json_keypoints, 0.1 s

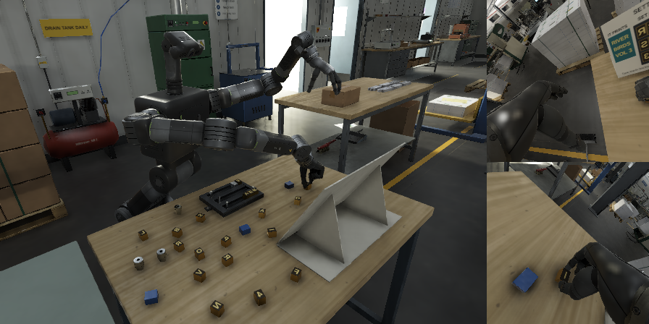R 561 119 25, 0 -1 -100, 30 95 -1, 11, tips 15 28 124, 15 64 126, 6 44 73, -10 40 65, -21 39 58. L 540 339 356, 0 0 -100, -100 1 0, 96, tips 15 12 123, 21 -106 124, 4 -106 125, -13 -107 122, -28 -104 102. Base. Camera 823 -905 612, -43 79 -42, 88 46 -4
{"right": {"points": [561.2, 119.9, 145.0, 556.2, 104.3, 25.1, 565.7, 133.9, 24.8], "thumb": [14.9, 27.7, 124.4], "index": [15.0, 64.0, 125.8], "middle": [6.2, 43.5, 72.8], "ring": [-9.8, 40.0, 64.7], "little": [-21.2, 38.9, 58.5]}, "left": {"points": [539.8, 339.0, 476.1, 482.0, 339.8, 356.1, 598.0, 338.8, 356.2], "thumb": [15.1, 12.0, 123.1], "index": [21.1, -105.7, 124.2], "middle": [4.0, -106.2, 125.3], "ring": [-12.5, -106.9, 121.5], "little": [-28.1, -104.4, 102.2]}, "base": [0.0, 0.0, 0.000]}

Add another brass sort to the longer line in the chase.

{"right": {"points": [561.4, 120.0, 145.1, 558.1, 109.6, 25.2, 564.2, 128.7, 25.0], "thumb": [16.8, 43.2, 119.6], "index": [17.9, 49.6, 120.8], "middle": [6.2, 43.5, 69.8], "ring": [-9.8, 40.0, 61.7], "little": [-20.0, 38.8, 56.5]}, "left": {"points": [540.0, 338.9, 476.0, 482.2, 339.7, 356.0, 598.2, 338.7, 356.1]}, "base": [-0.2, 0.1, 0.000]}
